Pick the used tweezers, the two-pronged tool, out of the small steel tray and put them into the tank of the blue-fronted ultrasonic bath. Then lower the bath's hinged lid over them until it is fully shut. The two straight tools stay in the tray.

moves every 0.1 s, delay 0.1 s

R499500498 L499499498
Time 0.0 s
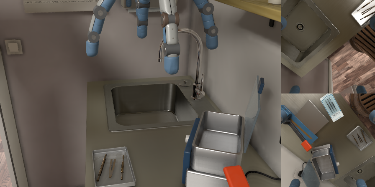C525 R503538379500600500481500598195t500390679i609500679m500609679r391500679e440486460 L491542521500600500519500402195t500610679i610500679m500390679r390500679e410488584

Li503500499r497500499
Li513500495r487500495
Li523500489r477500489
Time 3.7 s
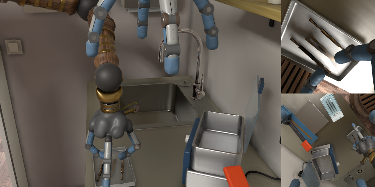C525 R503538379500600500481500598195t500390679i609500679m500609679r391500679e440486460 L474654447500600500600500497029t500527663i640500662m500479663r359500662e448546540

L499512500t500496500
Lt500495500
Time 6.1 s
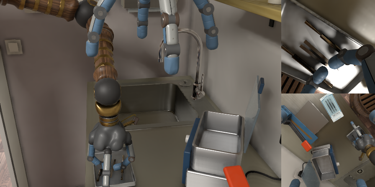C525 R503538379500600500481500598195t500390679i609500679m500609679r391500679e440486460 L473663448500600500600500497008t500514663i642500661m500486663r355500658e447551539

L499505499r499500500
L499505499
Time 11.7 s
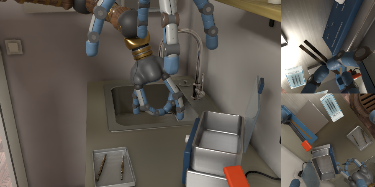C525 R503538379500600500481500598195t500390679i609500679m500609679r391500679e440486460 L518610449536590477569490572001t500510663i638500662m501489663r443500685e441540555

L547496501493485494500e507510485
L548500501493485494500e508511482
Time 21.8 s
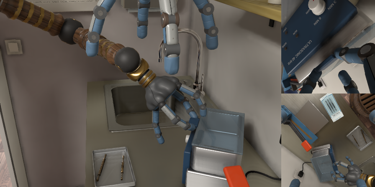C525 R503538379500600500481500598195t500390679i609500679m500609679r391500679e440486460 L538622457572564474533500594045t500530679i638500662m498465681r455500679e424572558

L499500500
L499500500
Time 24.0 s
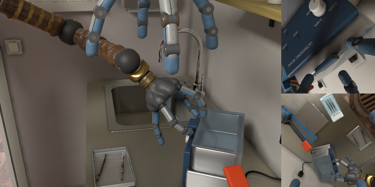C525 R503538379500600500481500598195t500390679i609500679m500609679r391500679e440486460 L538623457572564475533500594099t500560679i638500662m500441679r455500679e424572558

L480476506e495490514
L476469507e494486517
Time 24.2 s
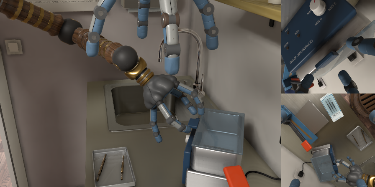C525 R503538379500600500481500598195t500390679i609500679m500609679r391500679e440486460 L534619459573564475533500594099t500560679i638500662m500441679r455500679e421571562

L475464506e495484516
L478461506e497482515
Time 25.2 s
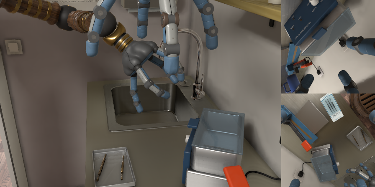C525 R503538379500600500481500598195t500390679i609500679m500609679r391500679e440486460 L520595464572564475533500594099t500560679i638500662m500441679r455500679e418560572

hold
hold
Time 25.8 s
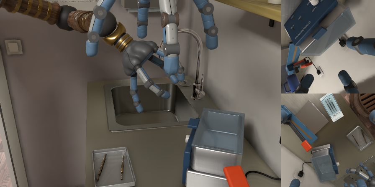C525 R503538379500600500481500598195t500390679i609500679m500609679r391500679e440486460 L520594464572564475533500594099t500560679i638500662m500441679r455500679e418560571

hold
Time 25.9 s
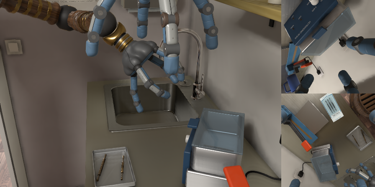C525 R503538379500600500481500598195t500390679i609500679m500609679r391500679e440486460 L520594464572564475533500594099t500560679i638500662m500441679r455500679e418560571

hold
hold
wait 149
done
